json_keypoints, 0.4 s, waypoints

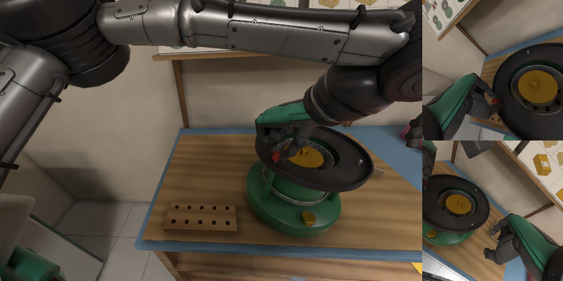R 448 -270 278, 0 0 -100, 94 33 0, 21, tips 15 22 124, 15 72 126, 6 43 74, -10 40 66, -21 39 59. L 422 -30 246, 0 0 -100, -71 -70 0, 4, tips 16 -32 125, 17 -57 126, 6 -45 63, -10 -43 56, -22 -41 51. Base. Head 17 29. Camera 155 26 463, 75 26 -60, 29 -96 -5
{"right": {"points": [448.2, -270.5, 398.0, 428.7, -277.2, 278.1, 466.9, -263.6, 278.0], "thumb": [14.8, 22.3, 124.2], "index": [15.0, 72.1, 125.6], "middle": [6.4, 43.5, 74.2], "ring": [-9.7, 40.4, 66.1], "little": [-21.3, 38.9, 59.2]}, "left": {"points": [421.8, -30.0, 366.4, 413.1, -38.0, 246.4, 430.5, -21.0, 246.4], "thumb": [16.4, -31.8, 124.7], "index": [16.7, -57.0, 126.1], "middle": [6.4, -45.1, 63.2], "ring": [-10.5, -43.0, 56.2], "little": [-21.9, -41.4, 50.9]}, "base": [0.0, 0.0, 0.000], "head": [0.301, 0.500]}

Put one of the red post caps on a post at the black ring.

{"right": {"points": [448.3, -269.4, 399.0, 429.4, -275.7, 279.1, 466.6, -262.5, 279.0], "thumb": [14.4, 22.4, 124.4], "index": [14.8, 72.0, 125.1], "middle": [6.3, 43.9, 74.4], "ring": [-9.6, 40.4, 66.1], "little": [-21.0, 38.6, 59.2]}, "left": {"points": [421.1, -29.8, 364.7, 413.7, -36.8, 244.7, 428.1, -22.9, 244.6], "thumb": [17.7, -41.8, 122.1], "index": [17.4, -46.8, 122.7], "middle": [6.4, -44.8, 63.3], "ring": [-10.2, -42.9, 56.1], "little": [-21.3, -41.0, 51.2]}, "base": [-0.1, -0.4, 0.000]}
